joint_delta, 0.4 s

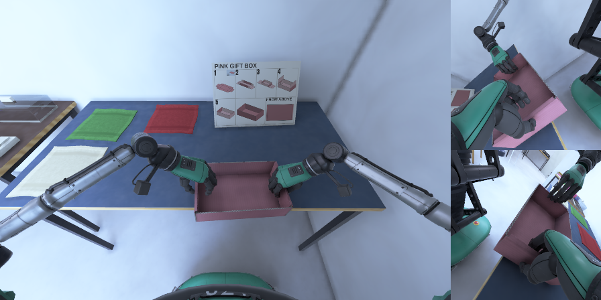R joints 29 55 -44 96 96 -67 -76, 395 -195 31, 0 5 -100, -8 100 5, 4, tips 14 39 122, 20 57 124, 4 58 123, -12 59 120, -28 58 109. L joints 33 47 -46 114 80 -69 -45, 369 80 99, -1 -4 -100, 0 100 -4, 31, tips 15 -24 124, 21 -70 125, 4 -70 125, -12 -70 121, -28 -72 109. Torso joints 302. Base. Head 0 44. Camera 110 1 576, 67 0 -74, 0 -100 0

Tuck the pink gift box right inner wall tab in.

R498498499493500501495496t504525488i500485494m500495498r500499499l500499500 L550392476418463508537497t500506500i500506500m500509500r500509500l500510500 B500500500 E501499
